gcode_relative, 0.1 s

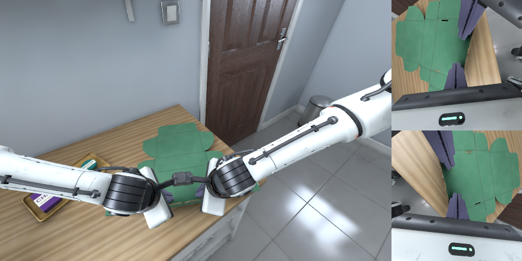R 431 -56 841, 38 20 -90, 90 -30 32, 2. L 423 44 847, 40 -19 -90, -87 -39 -31, 2. Base. Camera 153 -10 1358, 74 -9 -66, -12 -99 0

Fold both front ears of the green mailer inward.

T1 G91 G1 X6.0 Y-4.0 Z1.6 A2.4 B-0.1 C-7.2 S0.0
T2 G91 G1 X5.9 Y5.6 Z1.6 A-2.7 B0.3 C7.0 S0.0
